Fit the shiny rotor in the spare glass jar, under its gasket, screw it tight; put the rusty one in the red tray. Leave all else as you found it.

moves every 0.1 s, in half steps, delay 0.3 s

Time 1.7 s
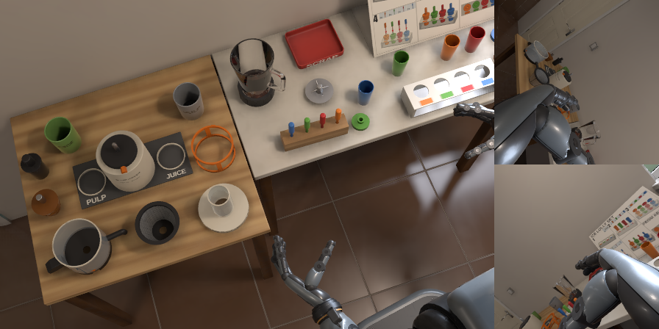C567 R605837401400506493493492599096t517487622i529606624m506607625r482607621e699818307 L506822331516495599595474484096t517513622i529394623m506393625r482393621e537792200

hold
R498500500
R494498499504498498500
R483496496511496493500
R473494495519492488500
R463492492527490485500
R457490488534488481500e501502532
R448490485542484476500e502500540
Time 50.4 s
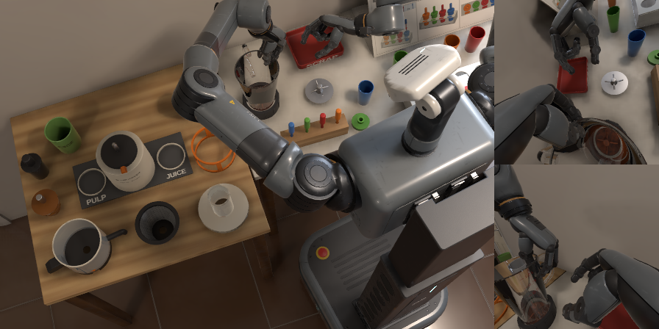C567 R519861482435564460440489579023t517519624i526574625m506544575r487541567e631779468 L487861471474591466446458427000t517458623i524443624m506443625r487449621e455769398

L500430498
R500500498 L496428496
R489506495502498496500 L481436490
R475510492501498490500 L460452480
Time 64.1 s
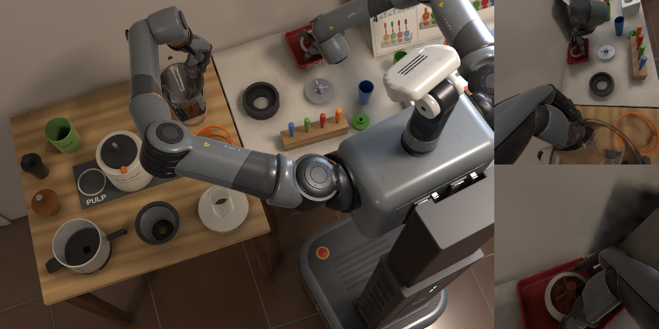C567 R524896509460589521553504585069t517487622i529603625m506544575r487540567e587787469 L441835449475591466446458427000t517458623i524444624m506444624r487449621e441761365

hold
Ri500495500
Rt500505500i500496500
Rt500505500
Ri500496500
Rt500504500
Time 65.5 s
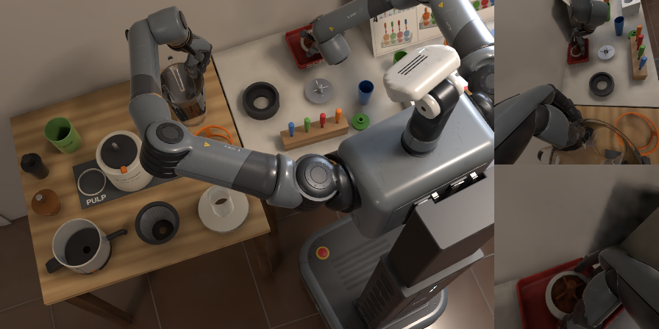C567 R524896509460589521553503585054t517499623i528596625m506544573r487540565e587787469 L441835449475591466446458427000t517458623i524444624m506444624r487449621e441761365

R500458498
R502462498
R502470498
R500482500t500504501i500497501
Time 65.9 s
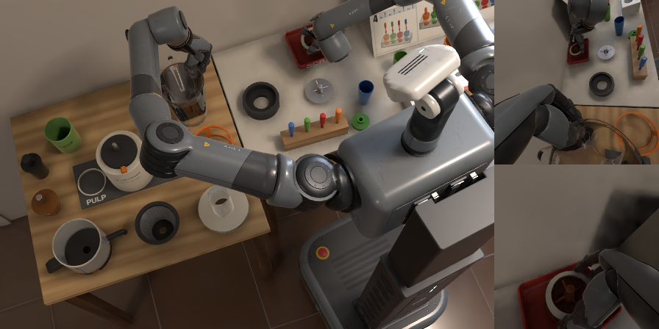C567 R525892509460589521553503585054t516499623i528595625m506544572r487540564e589784470 L441835449475591466446458427000t517458623i524444624m506444624r487449621e441761365

hold
Ri500498500
hold
Rt500501500
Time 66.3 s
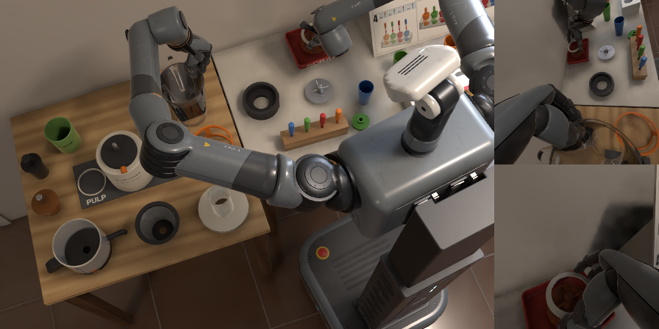C567 R525885508460589521553503585052t517500624i528594625m506544572r487540564e591779470 L441835449475591466446458427000t517458623i524444624m506444624r487449621e441761365

R503498494500494498500
R505498489500486496500
R506498479499472494500
R507498469499458490500e510470499
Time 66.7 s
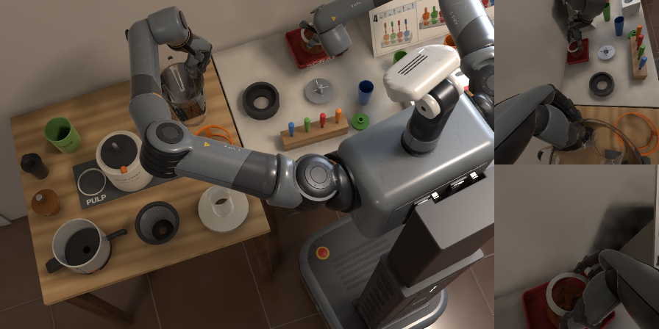C567 R524885509460589521553503585049t517502624i528592625m506544572r487540564e591779470 L441835449475591466446458427000t517458623i524444624m506444624r487449621e441761365

R508498463499448488500
R510498461499442490500i500499500
R512498459499440492500
R510498459497438494500
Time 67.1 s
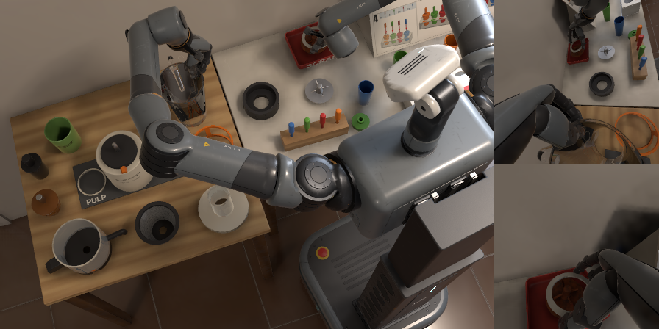C567 R525885504461591513535502594049t517502624i528592625m506544572r487540564e592775470 L441835449475591466446458427000t517458623i524444624m506444624r487449621e441761365

R510498457496438498500t500501500e542484502
R510498459494438501500e559498504
R510498459494440505500e571516505 Lt505473487i498520490
R510498461495440507500e560514502
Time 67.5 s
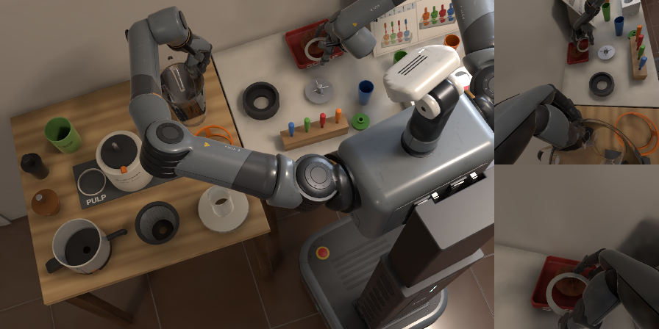C567 R527885495466594496491501600049t517502624i528592625m506544572r487540564e598769470 L441835449475591466446458427000t517458623i524444624m506444624r487449621e441761365

R510500461493442509500e540510500
R506498463493444513500
R505498469493454513500
R506500477495468509500
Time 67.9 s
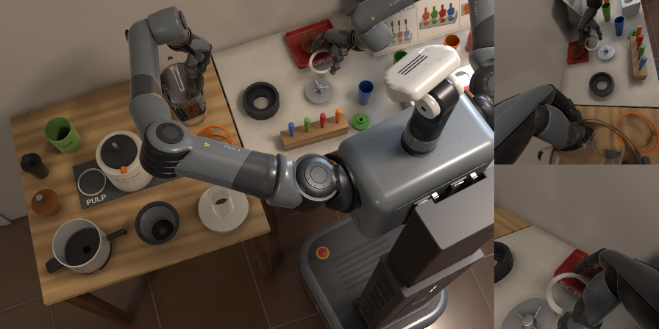C567 R529885485471593478448504585048t517503624i528592625m506544572r487540564e610770471 L441835449475591466446458427000t517459623i524444624m506444624r487449621e441761365

R503500488496482504500
R502498496
hold
hold
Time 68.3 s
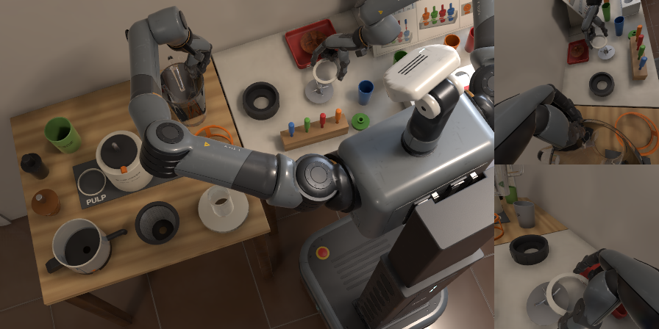C567 R531885478475590464422503563048t517503624i528592625m506544572r487540564e612771471 L441835449475591466446458427000t517459623i524444624m506444624r487449621e441761365

hold
hold
R495502492500498500500
R490506483
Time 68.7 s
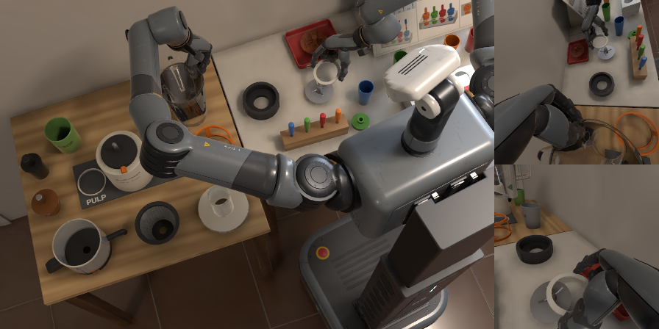C567 R531885477475589463420503560048t517503624i528592625m506544572r487540564e612771471 L441835449475591466446458427000t517459623i524444624m506444624r487449621e441761365

R483512472500496500500
R479520466498494500500
R481528472498494500500
R488536483500496500500
R495536490
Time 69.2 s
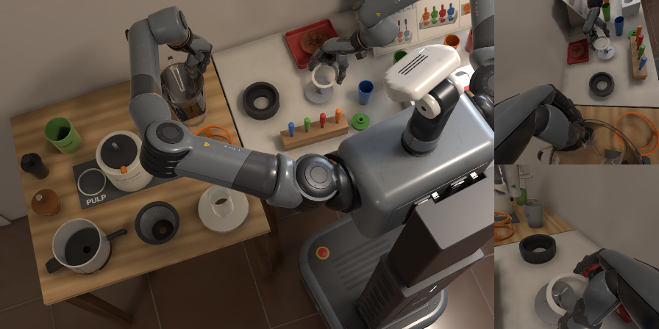C567 R529886474476589462419503559048t517503624i528592625m506544572r487540564e610772471 L441835449475591466446458427000t517459623i524444624m506444624r487449621e441761365

R500532498
R502520500
R502510500
R502504498
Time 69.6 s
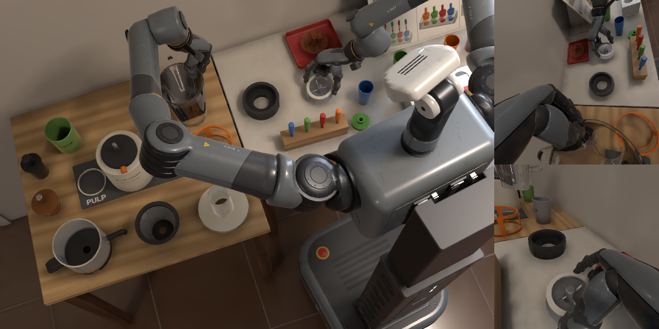C567 R526894470477589461417504556048t517502624i528592625m506544572r487540564e607779472 L441835449475591466446458427000t517459623i524444624m506444624r487449621e441761365

hold
hold
hold
Rt500501500i500498500
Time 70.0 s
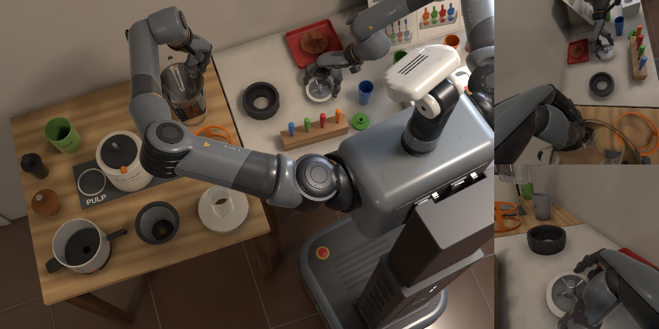C567 R526897470477589461417504556050t516501624i528593625m506544572r487540564e607783472 L441835449475591466446458427000t517459623i524444624m506444624r487449621e441761365

Rt500501500i500499500
Rt500500501i500500501
Rt500499500i500501500
Rt500499500i500501500
Rt500498500i500502500
Rt501492499i501505500m500500501r500500501
Ri501506500m500500502r500500502
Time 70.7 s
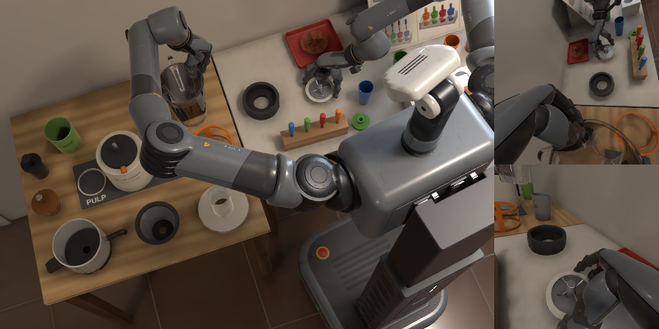C567 R526897470477589461418504556055t516498624i528596625m506544572r487540564e608783472 L441835449475591466446458427000t517459623i524444624m506444624r487449621e441761365

hold
Ri500501500m500500502
Rr500500501
hold
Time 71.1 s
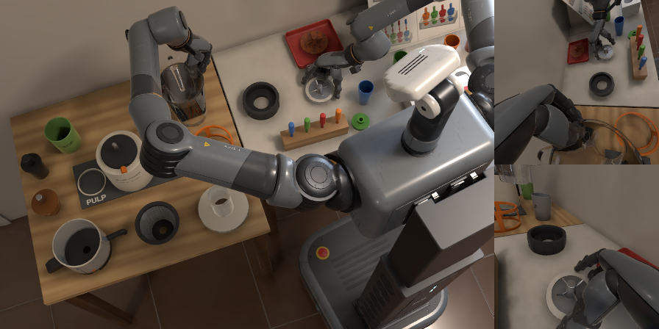C567 R526897470477589461418504556064t517492623i529602625m506544573r487540565e608783472 L441835449475591466446458427000t517459623i524444624m506444624r487449621e441761365

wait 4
R500496500
R500492500
R502484498
R502476498
R502474500
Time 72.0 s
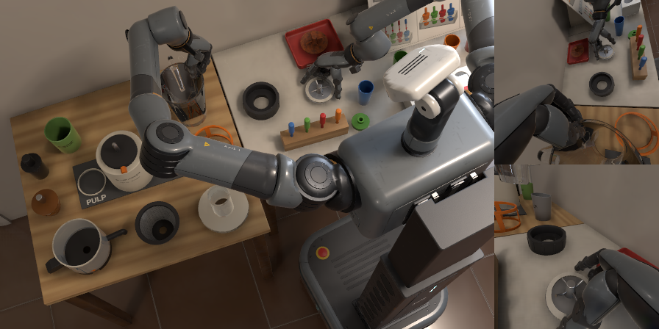C567 R526897470477589461418504556066t517490623i529602625m506543575r487540567e607782472 L441835449475591466446458427000t517459623i524444624m506444624r487449621e441761365

R500480500
R500488500
R502494500
hold
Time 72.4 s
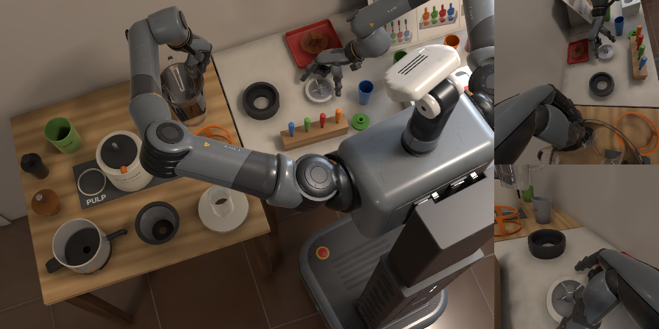C567 R526892470477589461418504557066t517490623i529602625m506543575r487540567e608778472 L441835449475591466446458427000t517459623i524444624m506444624r487449621e441761365

hold
hold
Rt500509501i499493500
R502496502500502500500t500515501i499488500
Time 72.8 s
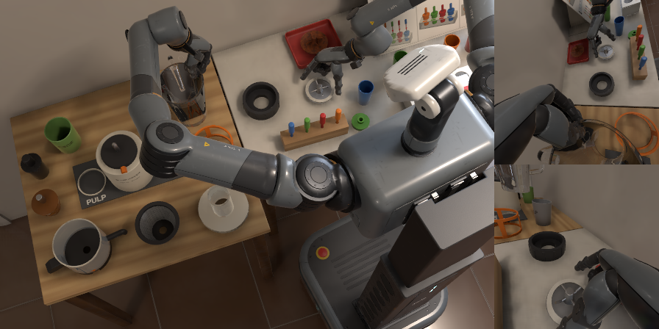C567 R526891470477589461418504556066t517490623i529602625m506543575r487540567e608777472 L441835449475591466446458427000t517459623i524444624m506444624r487449621e441761365

R502494504500506500500t500514501i499488500
R505492506500508498500t500511500i499489500
R507492505498508498500t500511500i499488500
R507492505498510498500t500512500i499488500
R505492506498510498500t500511500i499489500
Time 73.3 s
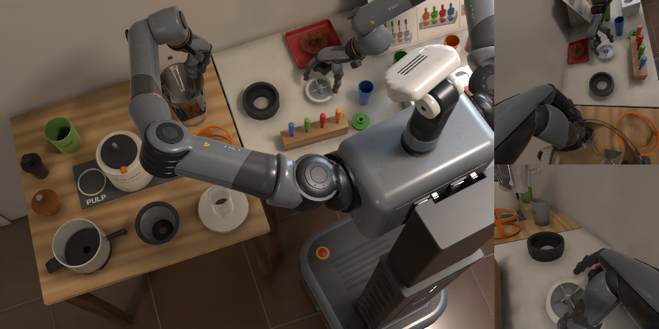C567 R526890471476589461419504558047t517503624i528591625m506543575r487540567e608776472 L441835449475591466446458427000t517459623i524444624m506444624r487449621e441761365

R505490508500508498500t500503500i500496500
R507490507500508498500t500496500i500498500
R507492505498510498500t500500499i500498500
R505492506498510498500t500503500
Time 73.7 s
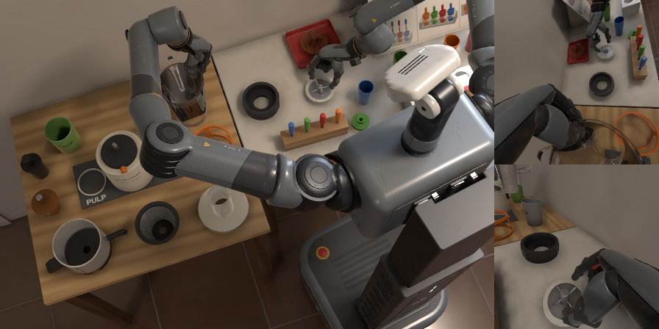C567 R527889472475589462423506564027t517516624i526577625m506543575r487540567e609775472 L441835449475591466446458427000t517459623i524444624m506444624r487449621e441761365

R505492506498508498500t500501500i500499500
R505494506500506498500t500508499i499492498m500500499r500500499
Rt500502500i500500499m500501500r500499500
R502498500500502500500i500501500r500500501
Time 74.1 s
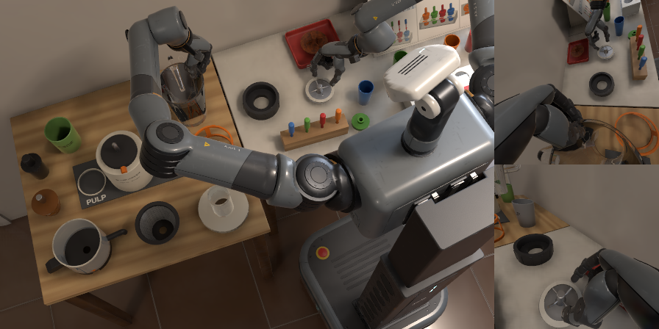C567 R528887473474589462428508569025t517517624i526573625m506543575r487540567e610773471 L441835449475591466446458427000t517459623i524444624m506444624r487449621e441761365

Rm500500501r500500501
hold
hold
R495502490t500504500i500498500
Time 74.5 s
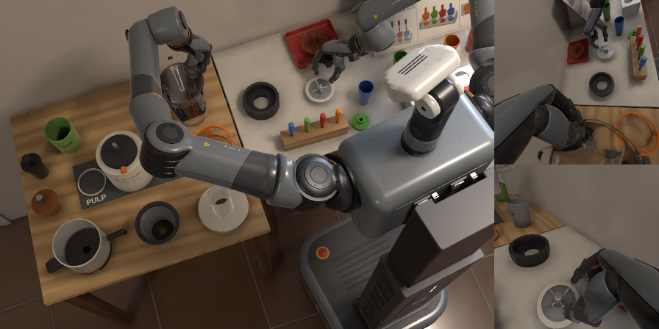C567 R528886474473589463430508571021t517520624i526571624m506544575r487540567e610772471 L441835449475591466446458427000t517459623i524444624m506444624r487449621e441761365

R490506481t500506500i500496500
R488514475500498500500t500506500
R488520475t500505500i500496500
R492522485t500505500i500496500
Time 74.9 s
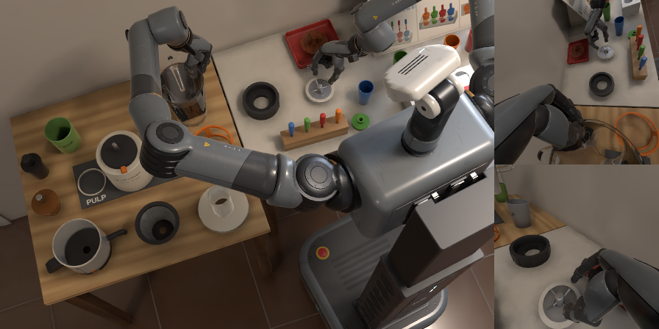C567 R527887473473589463430509571020t517521624i526572625m506544575r487540567e610772471 L441835449475591466446458427000t517459623i524444624m506444624r487449621e441761365

R497520494i500496500
R500514498t500504500i500496500
Rt500504500i500496500
Rt500505500i500496500
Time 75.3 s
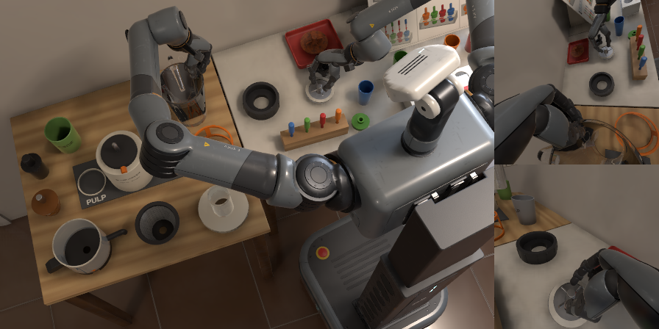C567 R525891469474589463429509570010t517528624i525567625m506544575r487540567e610777472 L441835449475591466446458427000t517459623i524444624m506444624r487449621e441761365

R502500500t500505500i500496500
Rt500505500i500496500
Rt500503499i500498499r500500499
Rt501506498i500495498m500500497r500500497
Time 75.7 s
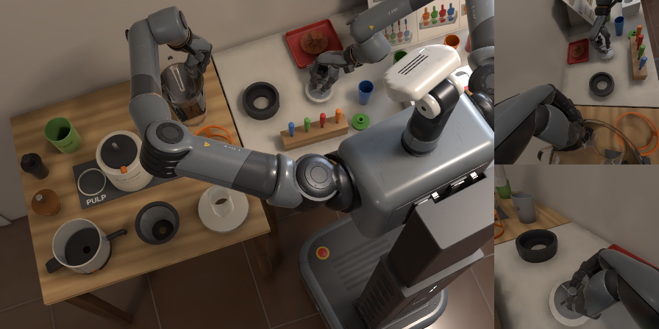C567 R525892469474589463429509570004t517532624i525562625m506544575r487540567e610779472 L441835449475591466446458427000t517459623i524444624m506444624r487449621e441761365

Ri500494498
R502496498t501507498i500493498m500500497r500500497
R502490498m500500497r500500497
R500480500m500500497r500500497
R500470500m500500497r500500497
R502458498
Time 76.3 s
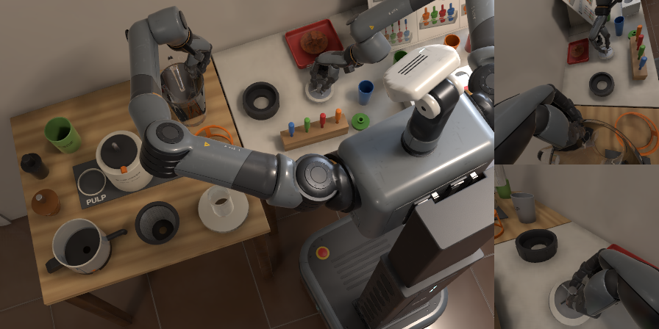C567 R525892469474589463429509570002t517534624i525561625m506544572r487540564e610779472 L441835449475591466446458427000t517459623i524444624m506444624r487449621e441761365

R502450498m500500497r500501498
R502458500
R500472500
R502486498m500501498r500501498
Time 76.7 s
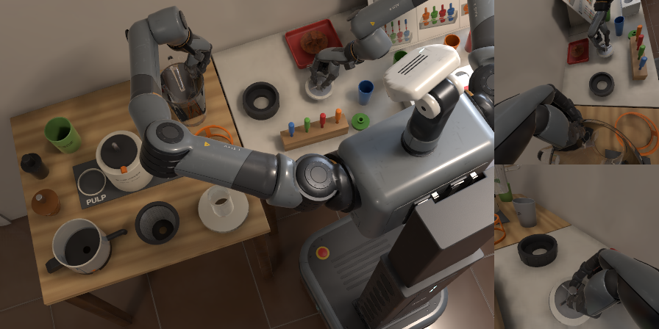C567 R525886469474589463429508570001t516534624i525561625m506544569r487540560e610774472 L441835449475591466446458427000t517459623i524444624m506444624r487449621e441761365

hold
hold
R500498500
R498498500
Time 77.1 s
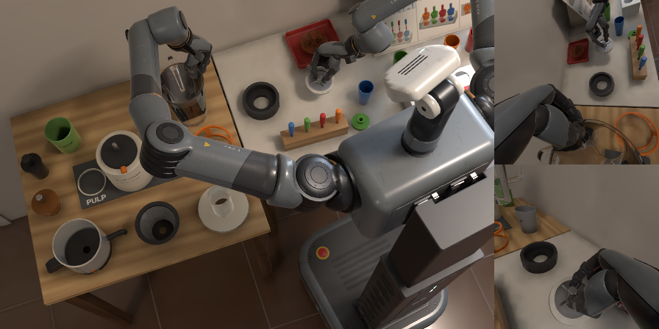C567 R525880469473589463429508570002t516534624i525561625m506544566r487541559e610767470 L441835449475591466446458427000t517459623i524444624m506444624r487449621e441761365

R486498501
R470498503
R444496505 Lt506473487i498521489
R423496510500502500500
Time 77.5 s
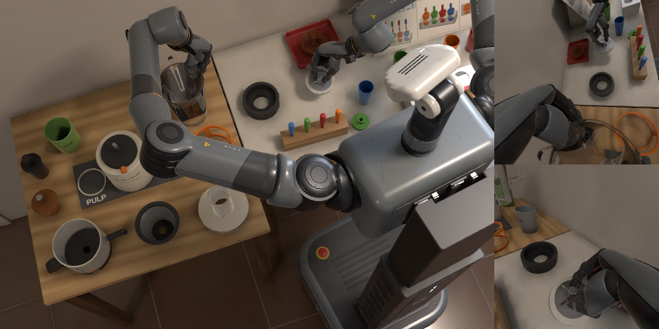C567 R525880469474589463429509570002t516534624i525561625m506545565r487542558e609767470 L441835449475591466446458427000t517459623i524444624m506444624r487449621e441761365

R407494511
R403494512 L502496498
R404494509500502500500
R414494508
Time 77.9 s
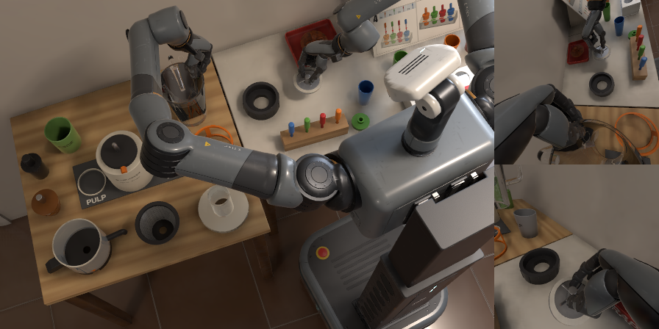C567 R514880471473589463430509571002t516534624i525561625m506545565r487542558e597766469 L441835449475591466446458427000t517459623i524445624m506444624r487449621e441761365

R436494506
R458496506
R482498504
hold
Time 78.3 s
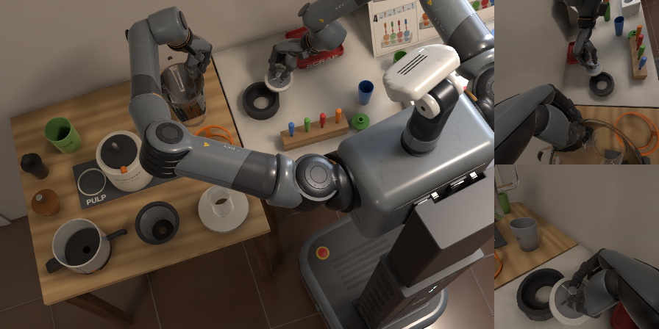C567 R494879473474589462430510571002t516534624i525561625m506545565r487542558e572764460 L441835449475591466446458427000t517459623i524445624m506444624r487449621e441761365

R502498500
hold
R500498498
R497498490
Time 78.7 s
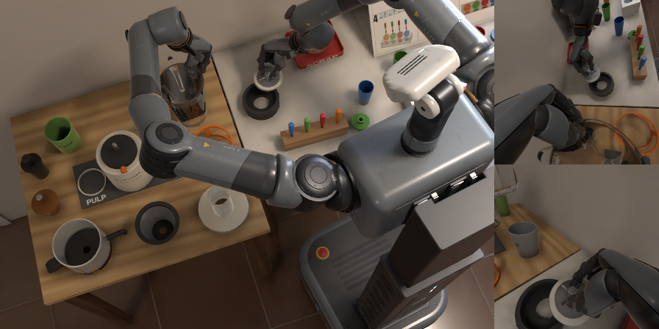C567 R488879474474589463430509571002t516534624i525561625m506545565r487542558e565764456 L441835449475591466446458427000t517459623i524445624m506444624r487449621e441761365

R492500481
R487502467
R482506456502502500500
R479512454
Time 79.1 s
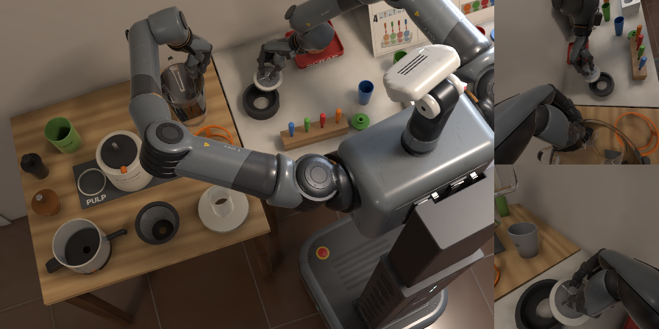C567 R487879473473589463431509571002t516534624i525561625m506545565r487542558e565764456 L441835449475591466446458427000t517459623i524445624m506444624r487449621e441761365

R482520464
R490532479t503507498
R497540492
R500540496
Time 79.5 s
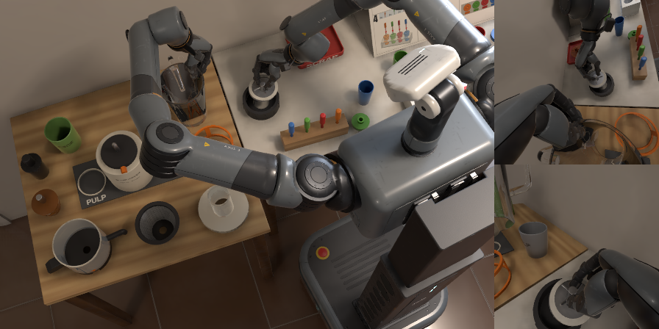C567 R483880465473589464431509572002t516534624i525561625m506545565r487542558e564766456 L441835449475591466446458427000t517459623i524445624m506444624r487449621e441761365

R502534500
R502522500
R500510500
hold
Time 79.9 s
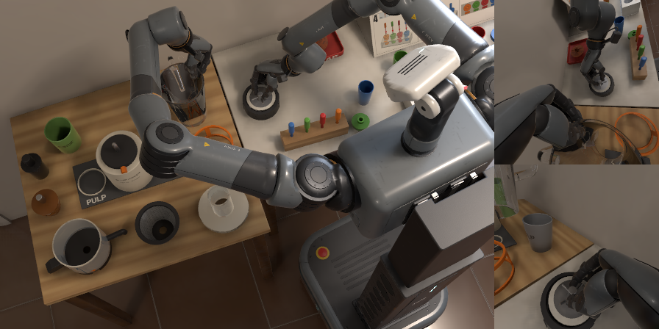C567 R482888462473589464431509572002t517534624i525561625m506545565r487542558e564774458 L441835449475591466446458427000t517459623i524445624m506444624r487449621e441761365

hold
hold
Rt501505499i500495499
Rt500502500i500498500
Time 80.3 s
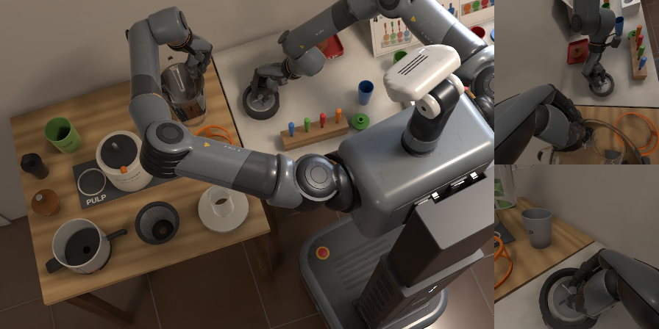C567 R482892462473589464431508572002t517534624i525561625m506545565r487542558e564778458 L441835449475591466446458427000t517459623i524445624m506444624r487449621e441760365

Rt500499500i500501500
R502502498t500499500i500501500
Rt500498500i500502500
Rt500497500i500502500
R502498500t500493500i500506500m500500502r500500501
Rt500491500i501507500m500499505r500499505
Ri501505500m500500506
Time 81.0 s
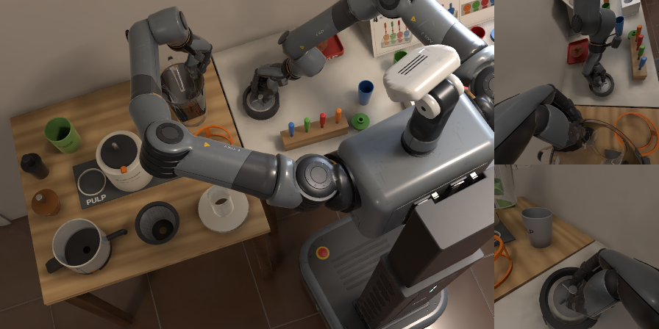C567 R482892462473589464431509572005t517533624i525563625m506545565r487542558e565778458 L441835449475591466446458427000t517459623i524445624m506444624r487449621e441761365

Rm500500506r500499506
Rm500500505r500499505
hold
hold
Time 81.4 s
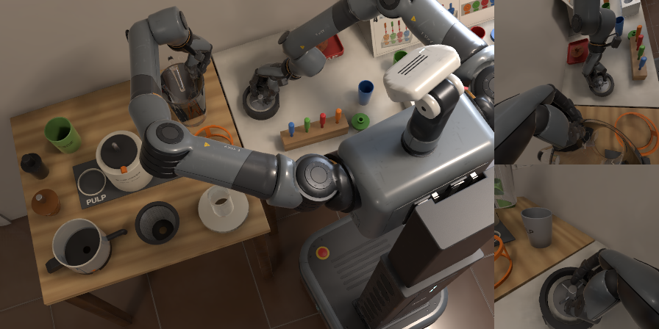C567 R482892462473589464431509572016t517524624i526570625m506544570r487541561e565778459 L441835449475591466446458427000t517459623i524445624m506444624r487449621e441761365

R502494500
R502486500
R502476502
R504470504
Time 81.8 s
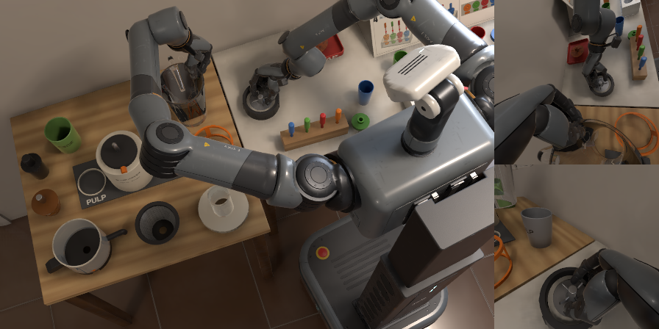C567 R482892462473589464431509572017t517523624i526570625m506544574r487540566e565778459 L441835449475591466446458427000t517459623i524445624m506444624r487449621e441761365

R509462511
R514456521
R519456532
R521460534
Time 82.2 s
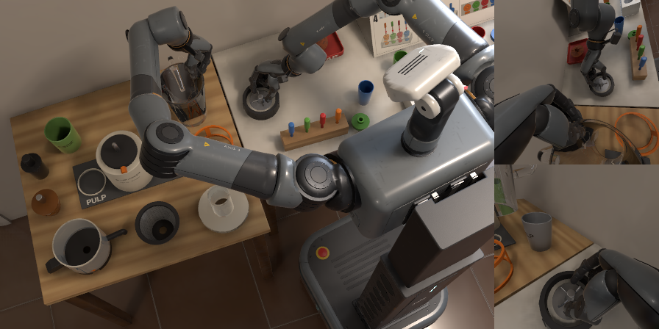C567 R482888463473589464431508572018t517523624i526570625m506544574r487540566e565774458 L441835449475591466446458427000t517459623i524445624m506444624r487449621e441761365

R517470528
R512480519
R507490507
hold
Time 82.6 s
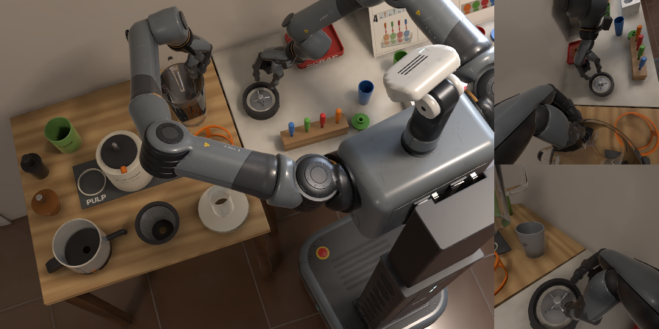C567 R486879469473589464431508572018t517523624i526570625m506544575r487540566e566764457 L441835449475591466446458427000t517459623i524445624m506444624r487449621e441761365

hold
R513494505498500504500t500498500i500502500
R529488509497502510500t500492500i501507500
R552480519494506521500t500487500i501513500 L506496503
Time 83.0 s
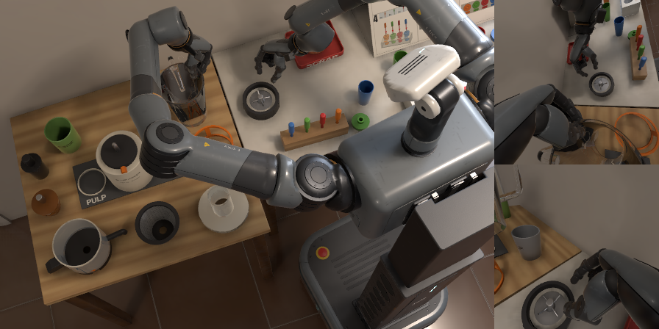C567 R487876472473589464431509572018t517523624i526570625m506544574r487540566e566762456 L441835449475591466446458427000t517459623i524445624m506444624r487449621e441761365

R571472527493506529500t500483500i502516500 L517496506
R584466538493508533500t500482500i502517500 L536498517
R586464538491508535500t500482500i502517500 L555502525
R584466534491508533500t500483498i502516499 L569506531t505473487m500513493
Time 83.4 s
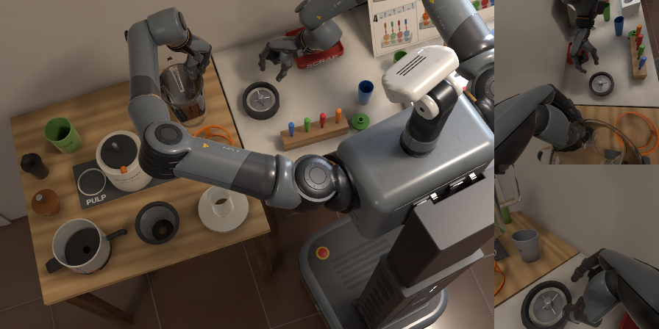C567 R492874473466586462432505573028t517516624i526577625m506544575r487540566e581766465 L441836448475591466446458427000t517459623i524445624m506444624r487449621e441761365

R577470529491506531500t500488497i501511498 L580508536500500502500
R556476521492504523500t500494498 L584508538
R538486514496502517500 L586510540500500502500
R517492506 L584510540
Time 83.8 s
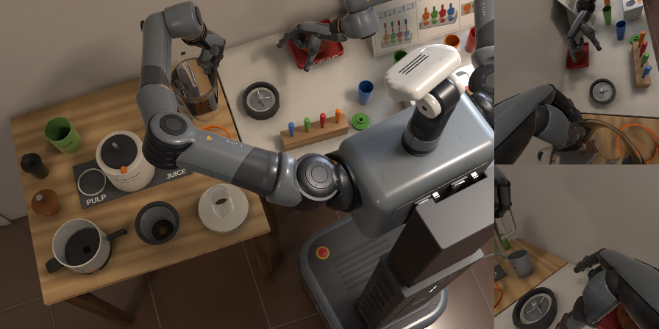C567 R509866481445573461437494577062t517493624i528600625m506544575r487540566e618779471 L451837454475591466446458427000t517459623i524445624m506444624r487449621e443760370

R506498501 L582512538500500502500
L572516533e527498550
L561522526e524502544
L544530520e519508534
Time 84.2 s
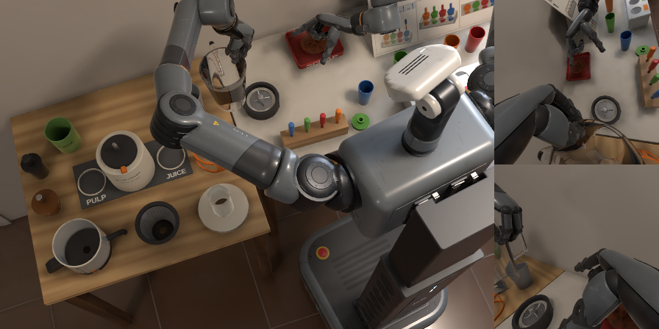C567 R518863484435565460439489579068t517487622i529601625m506544575r487540566e630782469 L470840462474591467447458427000t517459623i524445624m506444624r487449621e447760381

L531536513e515514529
L523538510e512516525
L521534510e510514519
L517526506e510510517
